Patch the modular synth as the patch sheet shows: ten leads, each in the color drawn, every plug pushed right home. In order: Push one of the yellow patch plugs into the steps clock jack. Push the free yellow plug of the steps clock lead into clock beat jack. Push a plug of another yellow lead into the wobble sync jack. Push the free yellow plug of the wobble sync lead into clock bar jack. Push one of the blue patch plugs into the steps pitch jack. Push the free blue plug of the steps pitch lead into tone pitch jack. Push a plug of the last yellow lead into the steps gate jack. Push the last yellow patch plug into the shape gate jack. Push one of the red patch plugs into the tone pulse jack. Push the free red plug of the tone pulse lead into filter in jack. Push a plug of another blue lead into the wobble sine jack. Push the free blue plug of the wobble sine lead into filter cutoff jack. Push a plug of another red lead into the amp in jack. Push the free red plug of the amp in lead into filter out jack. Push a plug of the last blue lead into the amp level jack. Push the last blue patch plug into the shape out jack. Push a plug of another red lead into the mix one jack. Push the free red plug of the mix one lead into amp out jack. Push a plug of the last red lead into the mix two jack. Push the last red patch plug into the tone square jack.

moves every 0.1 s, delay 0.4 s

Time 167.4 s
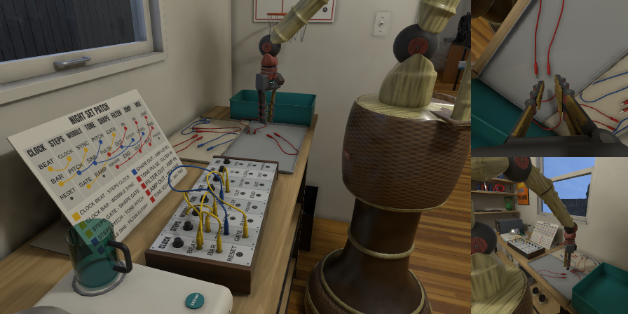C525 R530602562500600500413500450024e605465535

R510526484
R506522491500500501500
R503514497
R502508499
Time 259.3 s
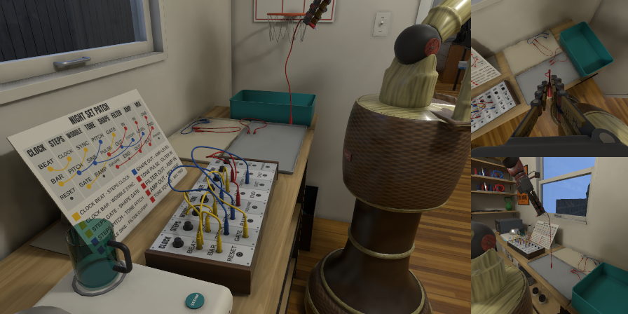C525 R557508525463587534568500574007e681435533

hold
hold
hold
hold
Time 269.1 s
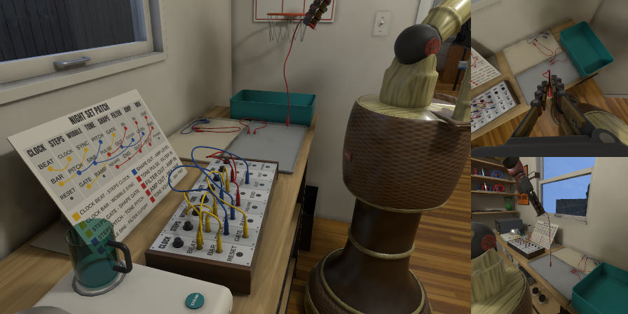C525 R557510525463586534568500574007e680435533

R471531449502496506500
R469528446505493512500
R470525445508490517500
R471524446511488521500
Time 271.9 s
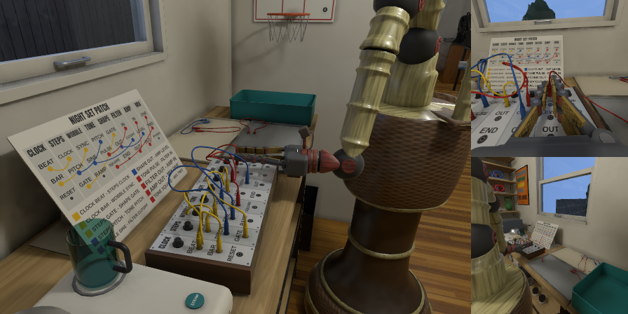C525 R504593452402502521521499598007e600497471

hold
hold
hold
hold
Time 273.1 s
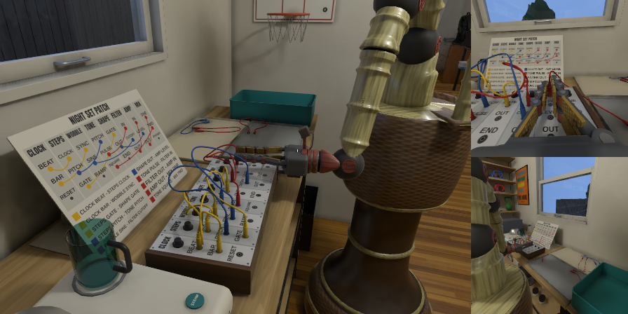C525 R504593452402502521521499598007e600497471

hold
hold
hold
R501501502500500501500e496506495
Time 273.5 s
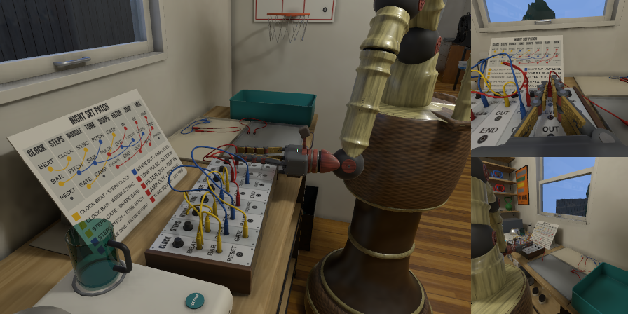C525 R504593452402502521521499598007e600497471

R501504502501500502500e493507492
R501505502e492507491
R501505501
R501505501
R502507502
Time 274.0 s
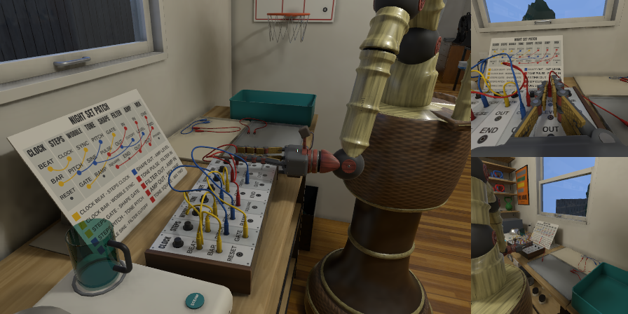C525 R504593452402501522522499598007e599497471

R501507501
R501508501
R501509501
R501510501
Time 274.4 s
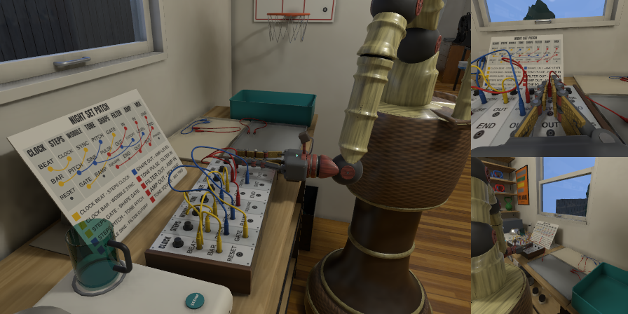C525 R504597453402500522522498598008e597500468

R501508501
hold
hold
hold
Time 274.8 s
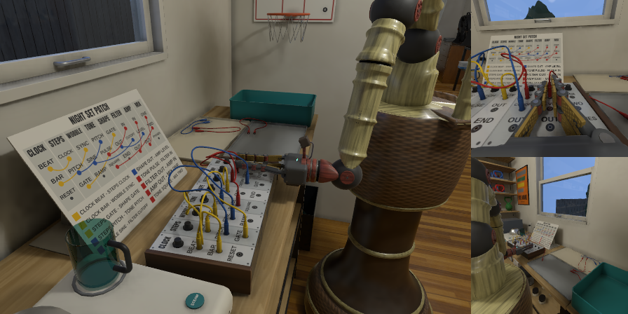C525 R504599453402499522522498598008e596503468

hold
hold
hold
hold
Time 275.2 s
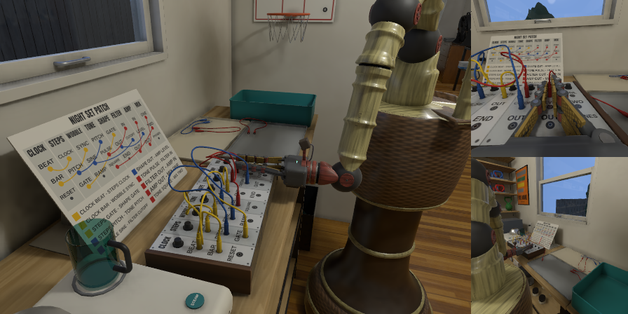C525 R504599453402498522522499598008e596504467

hold
hold
hold
hold
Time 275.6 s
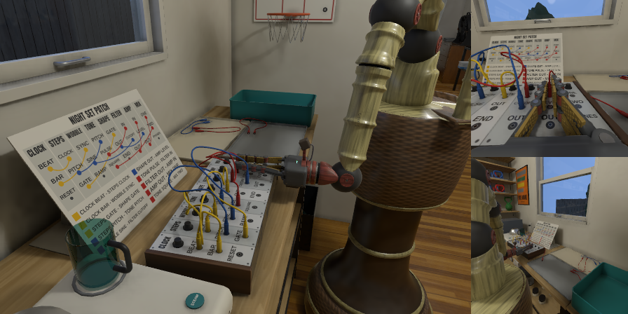C525 R504599453402497522522499598008e596504467

hold
hold
hold
hold
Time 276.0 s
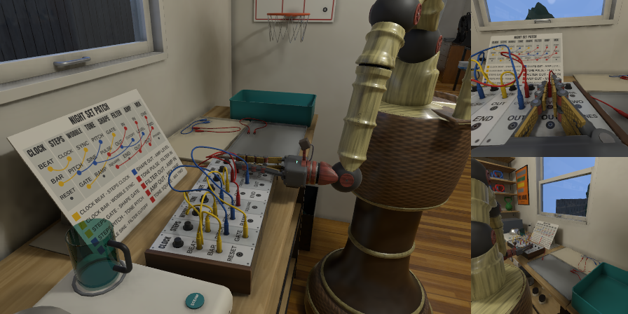C525 R504599453402497522522499598008e596504467

hold
hold
hold
hold
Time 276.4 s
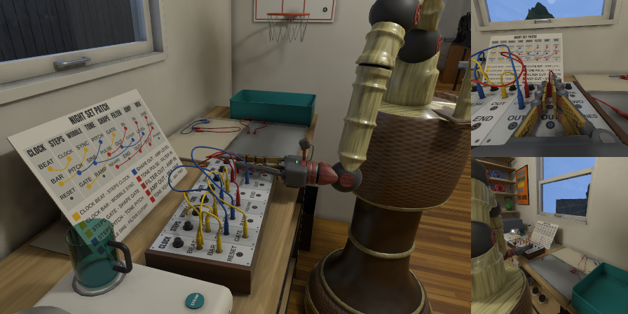C525 R504599453402497522522499598008e596504467

hold
hold
hold
hold
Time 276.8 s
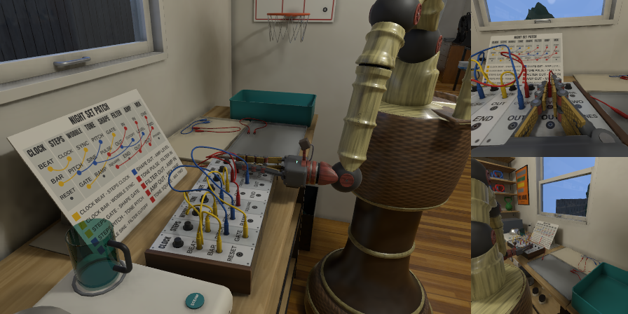C525 R504599452402497522522499598008e596504467

hold
hold
hold
hold
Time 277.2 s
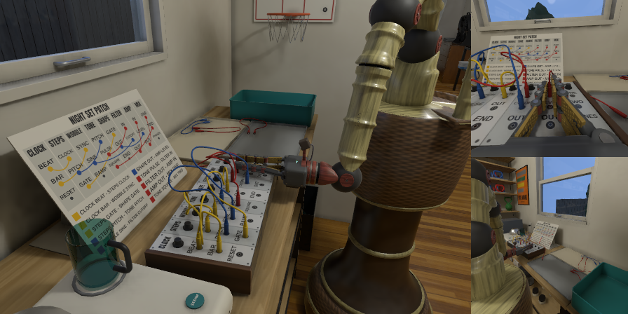C525 R504599452402497522522499598008e596504467

hold
hold
hold
hold
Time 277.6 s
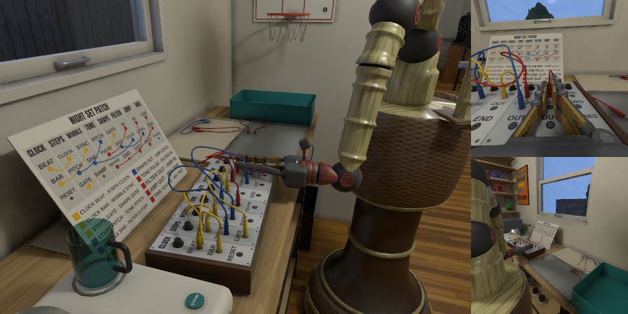C525 R504599452402497522522499598008e596504467

hold
hold
hold
hold
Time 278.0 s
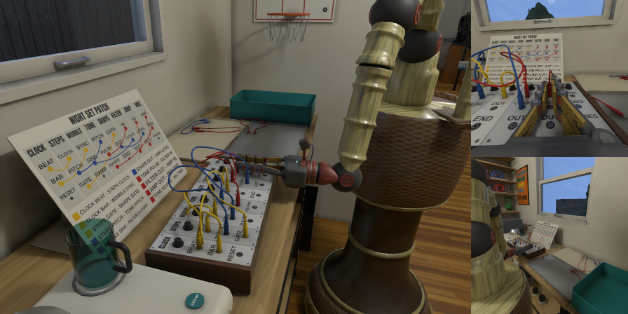C525 R504599452402497522522499598008e596504467

hold
hold
hold
hold
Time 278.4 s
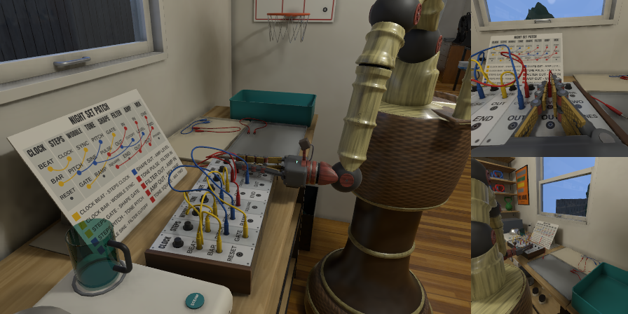C525 R504599452402497522522499598008e596504467

hold
hold
hold
hold
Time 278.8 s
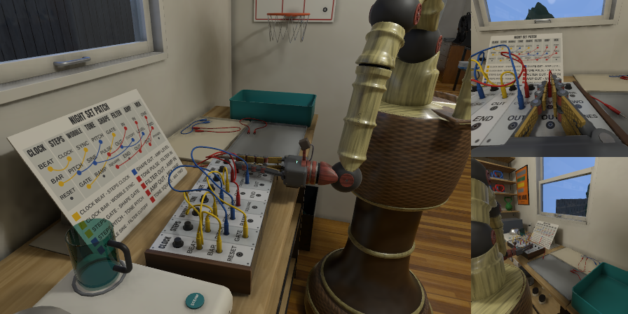C525 R504599452402497522522499598008e596504467

hold
hold
hold
hold
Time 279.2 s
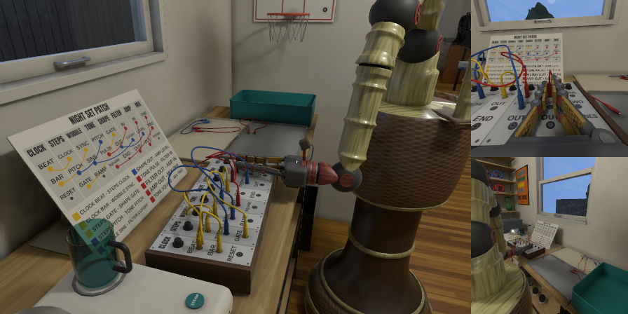C525 R504599452402498522522499598008e596504467

R501503501
R501500501499499497510
R501499501499500498509
hold
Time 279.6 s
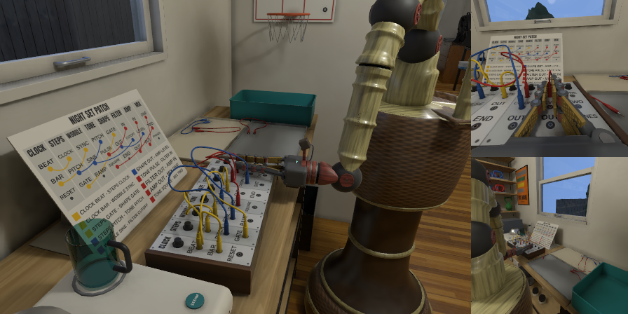C525 R504599452402498522522499598008e596504467

hold
hold
hold
R503498502
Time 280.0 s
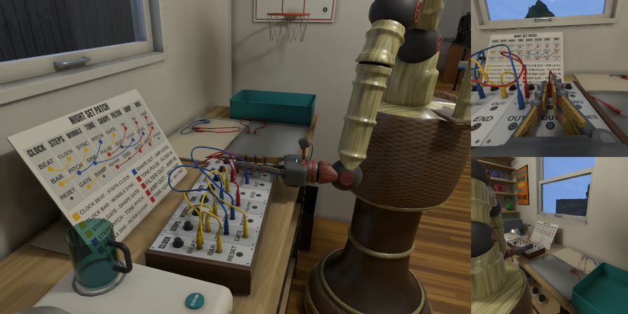C525 R504599453402499522522498598008e596503467

R507498500
R515498498
R533497493
R550496489
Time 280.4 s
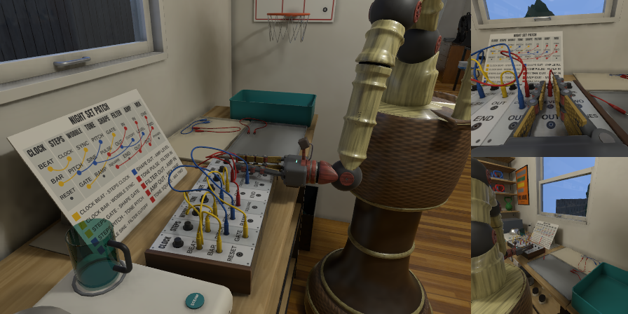C525 R504600452402500522522499598017e596503467

R560491486
R559484488500500500507
R542464494
R522446501498502500500
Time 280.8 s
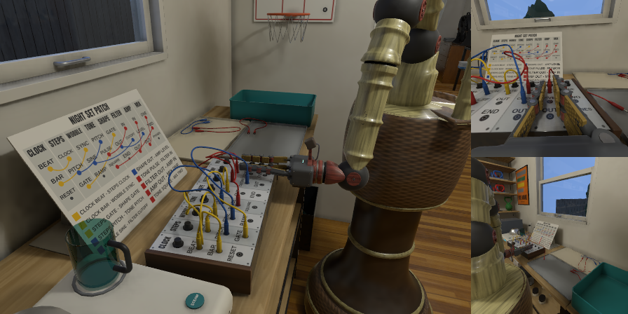C525 R510600451402500522522499598017e600501466

R507439505488508500500
R503445508477515500500
R502456507468522502500
R501467508464527503500
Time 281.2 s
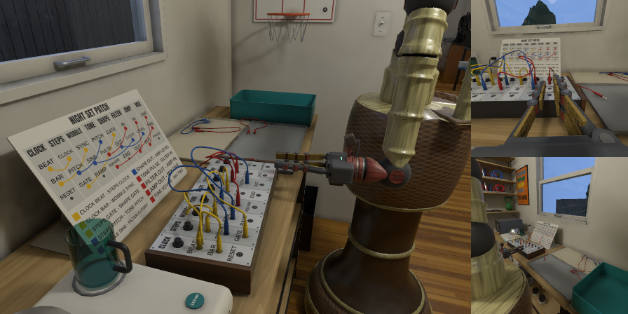C525 R533593447402500521521498598017e614493463

R499475511462529506500
R497479515462530508500
R496485520463531511500
R495490522465532513500
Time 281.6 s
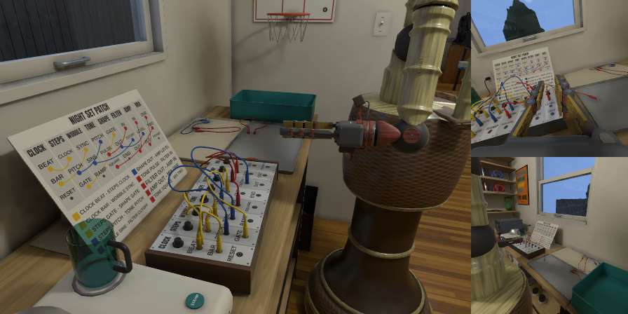C525 R535570450409511540542530586024e620472472

R495496524467533514500
R494500523469534516500
R494504523470535517500
R494506522472536518500
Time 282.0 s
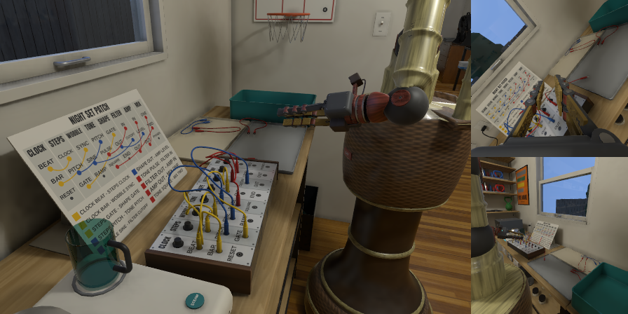C525 R534564455426528562561566543024e618467476

R494506522474537519500
R494507522476538519500
R494507522477538520500
R493507521479539520500
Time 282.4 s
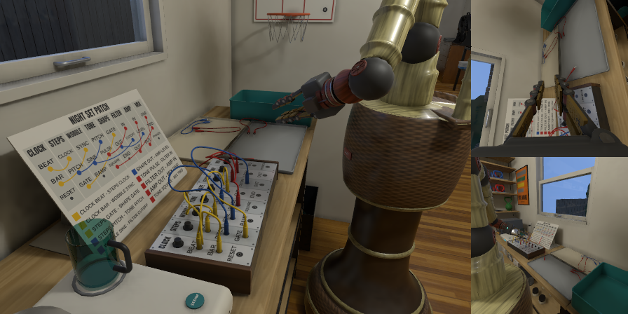C525 R530565465455549575546584472024e610467481

R494506521480541520500
R494507521482542520500
R494507521483542520500
R494507521484543519500
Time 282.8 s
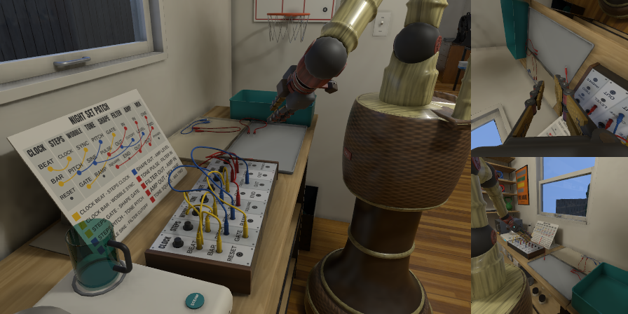C525 R527569473480567572496573431024e605467487

R493507521485544519500
R493507520487545518500
R493509519488545517500e495504519
R493511518488546517500e498501519
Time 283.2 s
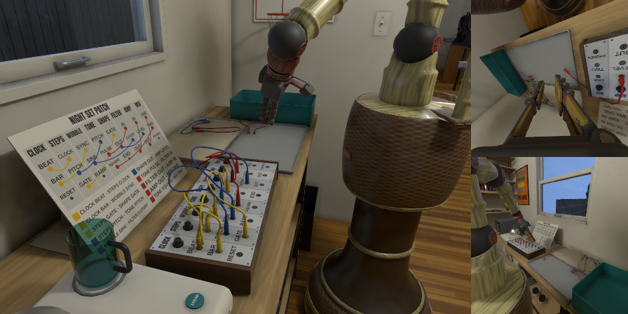C525 R524572481499581558437545436024e601466495

R495513518489547516500
R495513516489547515500
R496517514490547514500
R496519511490548513500
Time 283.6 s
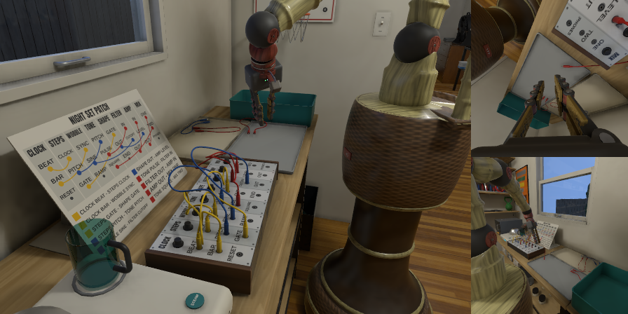C525 R520576489509592538403517484024e600466503

R496523509490548512500
R498528508490546510500
R499532505492535508500
R500533503495522505500
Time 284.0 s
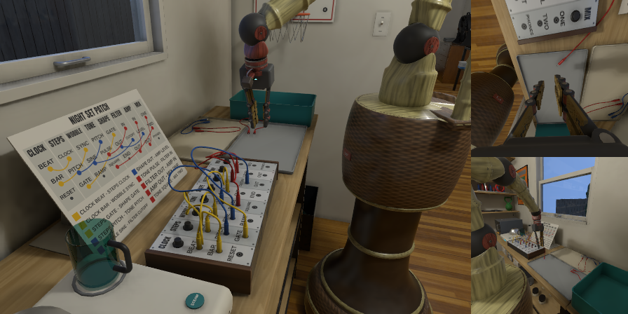C525 R518583495509598517413499549024e601466510

R501525502498510503500
R500514501
R501505500
hold
